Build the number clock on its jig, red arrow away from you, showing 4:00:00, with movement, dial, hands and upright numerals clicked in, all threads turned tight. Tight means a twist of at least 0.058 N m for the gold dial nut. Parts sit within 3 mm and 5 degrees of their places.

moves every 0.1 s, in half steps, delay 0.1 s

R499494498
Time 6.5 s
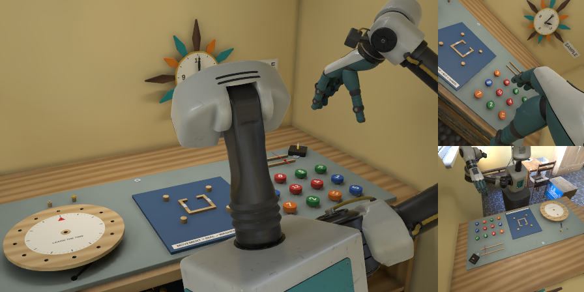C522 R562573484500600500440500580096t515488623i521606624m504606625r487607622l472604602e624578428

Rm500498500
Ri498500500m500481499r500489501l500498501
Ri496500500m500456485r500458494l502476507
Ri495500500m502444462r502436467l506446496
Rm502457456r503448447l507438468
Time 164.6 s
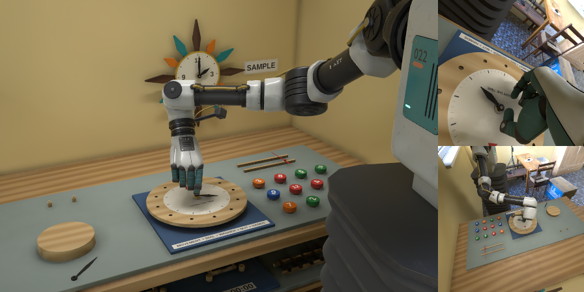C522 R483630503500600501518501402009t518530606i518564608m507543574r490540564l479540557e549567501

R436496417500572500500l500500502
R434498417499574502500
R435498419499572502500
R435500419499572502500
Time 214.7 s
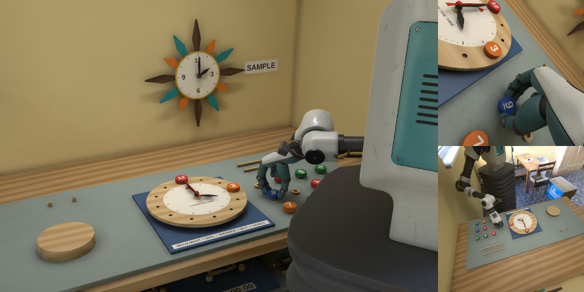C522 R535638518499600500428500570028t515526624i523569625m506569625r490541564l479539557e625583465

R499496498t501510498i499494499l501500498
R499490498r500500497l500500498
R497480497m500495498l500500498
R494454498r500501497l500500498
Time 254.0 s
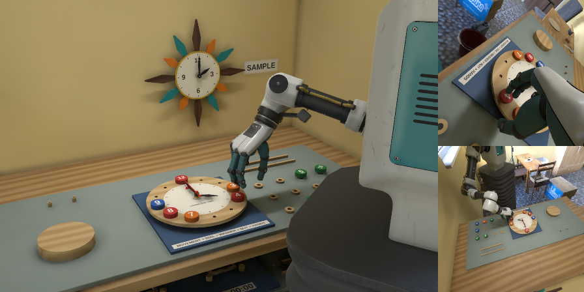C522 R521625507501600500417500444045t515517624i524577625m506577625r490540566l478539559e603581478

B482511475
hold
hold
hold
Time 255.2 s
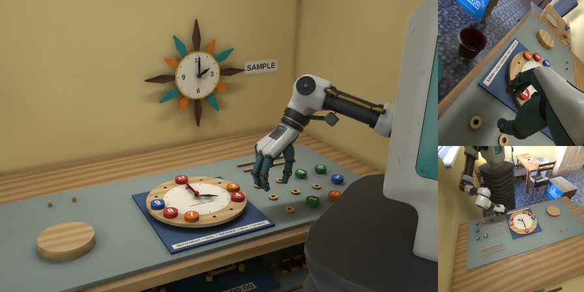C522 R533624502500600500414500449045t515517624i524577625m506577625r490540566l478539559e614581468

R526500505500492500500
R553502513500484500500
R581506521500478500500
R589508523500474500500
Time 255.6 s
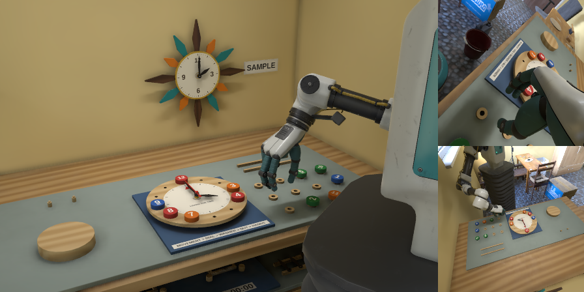C522 R539624504500600500418500443045t515517624i524577625m506577625r490540566l478539559e618578470

R592514526500472500500
R581522523500476500500
R554536515498484499500
R527544506
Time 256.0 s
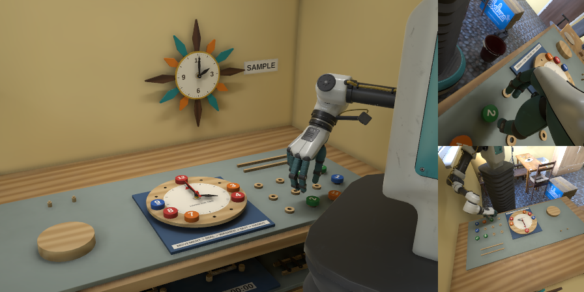C522 R557629509500600501429500430045t515517624i524577625m506577625r490540566l478539559e627567474

R507532498
R499512498
hold
hold
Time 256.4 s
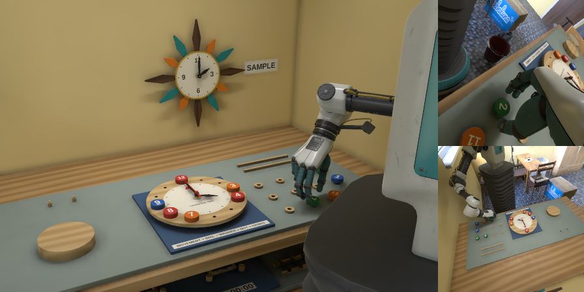C522 R558634510500600500430500429045t515517624i524577625m506577625r490540566l478539559e626570472

R501496498500498500500
hold
hold
hold
R501514496t500513500i500488500m500488500
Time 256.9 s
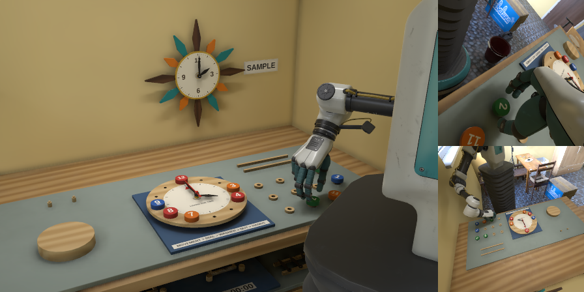C522 R559634510500600500431500428045t515517624i524577625m506577625r490540566l478539559e625571472

R502530494
R502526494t500502500i500498500m500498500
R499508498502502501500t501505499i500498499m500498499r500500499l501500499
Rt502511497i499497499m500497498r500500497l501500497
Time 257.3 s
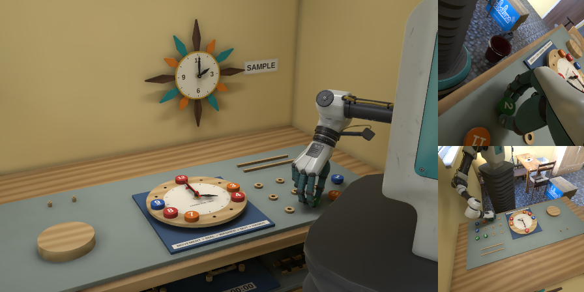C522 R559638509500600500431500428031t514523625i524569626m506569626r490540566l478539559e624573471

Rt501513497i499494499m500494498
Ri499494499r500500497
Rr500500497l501501498
R501492498l501501498
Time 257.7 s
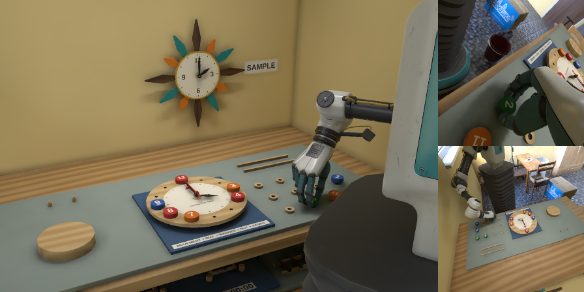C522 R559639509500600500430500429027t515526624i524569625m506569625r490540563l479539556e624573471

R499482498r500500497l500501498
R496456499
R487436501500502500500r500500497l500500498
R462436510500512500500
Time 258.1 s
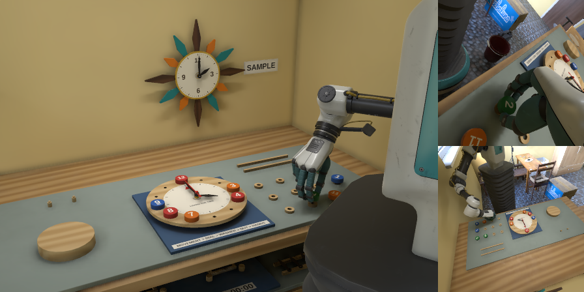C522 R558634510500600500430500429027t515526624i524569625m506569625r490540560l479540554e626571472

R431454518500524500500r500501497l500501498
R406474525500532500500
R394488528500536500500
R392496530500536500500
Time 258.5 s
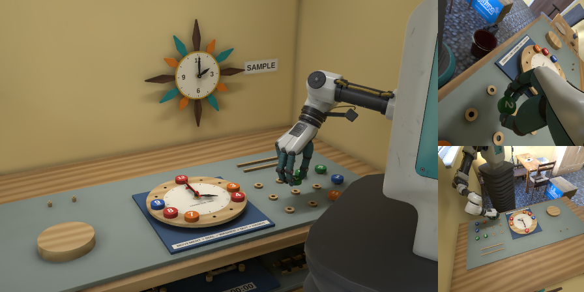C522 R545626514500600500419500441027t515526624i524569625m506569625r490541557l479541552e620572474

R392498530500536500500r499501499l500501499
R394498528502536501500
R394498528502536501500
R394498528502536499500r500502499
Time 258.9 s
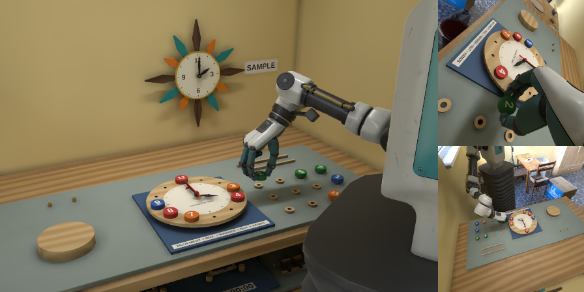C522 R524626520500600500407499463027t515526624i524569625m506569625r490542556l478542551e598582471

R396498529502536499500
R406498525502534501500
R424500520502528501500
R455498512
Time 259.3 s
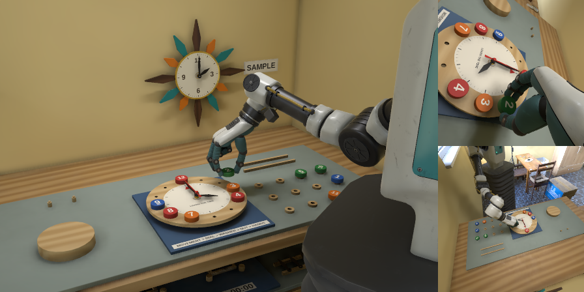C522 R504626526500600499401500485027t515526624i524569625m506569625r490543555l478542551e576582468

hold
R500496500502502501500
R503498497
hold
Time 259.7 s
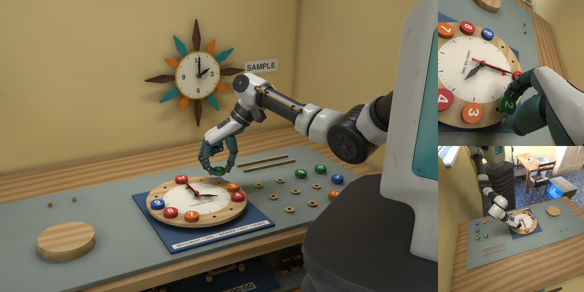C522 R500626527500600500400500490027t515526624i524569625m506569625r490543555l478542551e570580468

hold
R502508494502494501500
R504518493502492501500
R504522495500492500500
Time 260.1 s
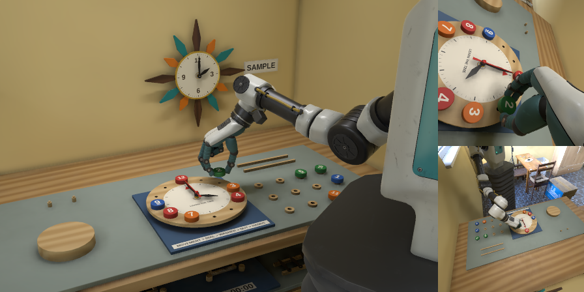C522 R500627527500600500401500488027t515526624i524569625m506569625r490543555l478542551e570581467

R503518497
R501512498
R501506496
R499504496
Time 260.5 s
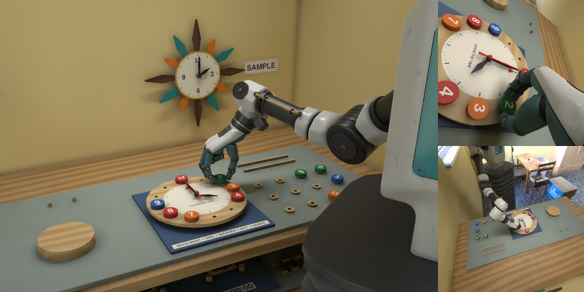C522 R500632527500600500401500486027t515526624i524569625m506569625r490543555l478542551e569580467

R501504496
hold
hold
hold
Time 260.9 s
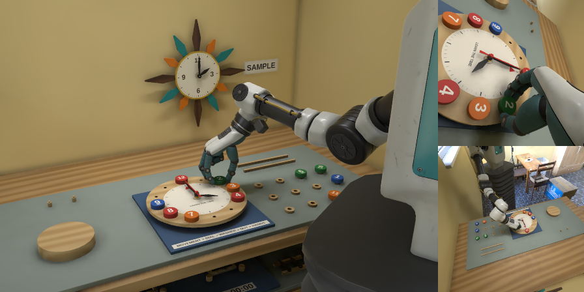C522 R500633527500600500401500486027t515526624i524569625m506569625r490543555l478542551e569581467

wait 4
Rt500505499i500497499m500497499
Rt500499500i500499500m500499500
Rt500498500i500502500m500502500
Rt500496500i500504500m500504500
Rm500504500
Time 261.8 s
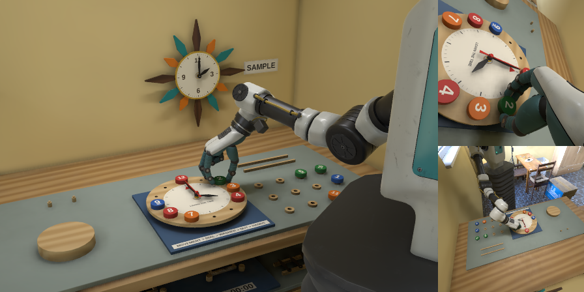C522 R500633527500600500401500486030t514525624i524569625m506569625r490543555l478542551e569581467

hold
R501496496t500498500r500498504l500498504
Rl500499503
R501494496r500498507l501498506
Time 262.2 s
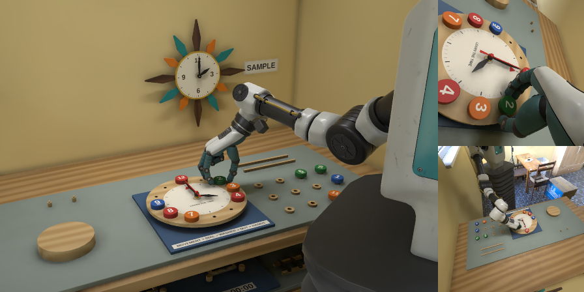C522 R500633527500600500401500486036t514522624i524573625m506573625r490543556l478542551e569581467

R501488496r500500504l500500503
R501480498r500500504l500500503
R501474498r500500502l500500502
R501476498r500500502
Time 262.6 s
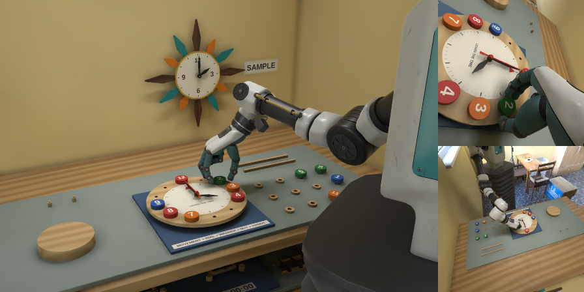C522 R501631526500600500401500486037t514521624i524573625m506573625r490541563l478540557e569581467

R501484496r500500502
Rl501500501
Rr500499501
Rr500499501
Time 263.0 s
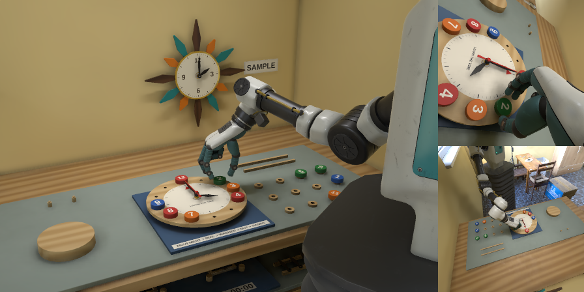C522 R501629526500600500401500486037t514521624i524573625m506573625r490541565l479540559e570581468

R503496497l500499501
R517496499
R533498501
R534498503
R525498501
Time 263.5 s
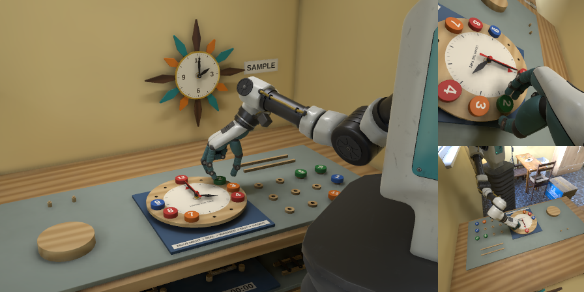C522 R503629527500600500401500486037t514521624i524573625m506573625r490540566l478539560e573581468

R511500499502500501500
R505506497
R501512498
R501516498i500501500
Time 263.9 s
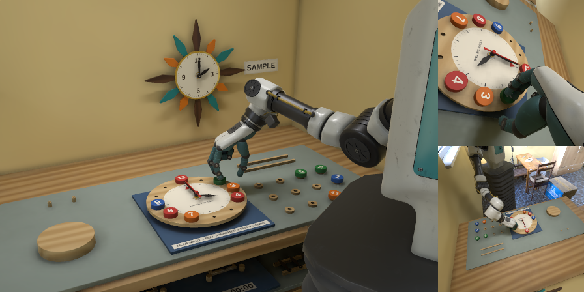C522 R507630527499600501401500486037t514521624i524573625m506573625r490540566l478539560e576582468

R501522496
R503526497m500502501
Ri499503501
R505520497
